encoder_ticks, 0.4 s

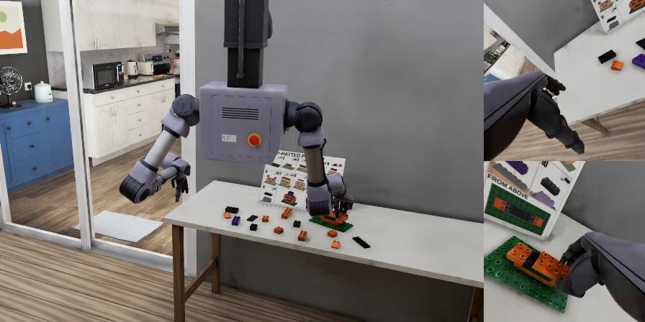R joints 0 11 88 -10 -57 37, 479 -392 62, 1 1 -100, 86 -50 0, 25, tips 14 25 124, 22 65 125, 5 65 125, -12 43 56, -28 40 51. L joints -31 28 129 12 -59 20, 332 349 147, 0 0 -100, -100 0 0, 96, tips 15 12 123, 26 -105 124, 5 -106 125, -16 -106 122, -40 -102 103. Torso joints 528. Base. Camera -1531 -265 929, 94 17 -30, 18 -98 2
2049,2170,3053,1938,1401,2464,25,14,25,124,22,65,125,5,65,125,-12,43,56,-28,40,51,1692,2371,3513,2182,1381,2281,96,15,12,123,26,-105,124,5,-106,125,-16,-106,122,-40,-102,103,528,0,0,2048

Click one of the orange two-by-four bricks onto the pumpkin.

2052,2172,3053,1940,1400,2463,29,14,24,124,22,67,125,5,67,125,-12,42,56,-28,40,51,1691,2372,3514,2182,1380,2282,96,15,12,123,26,-105,124,5,-106,125,-16,-106,122,-40,-102,103,528,0,0,2048
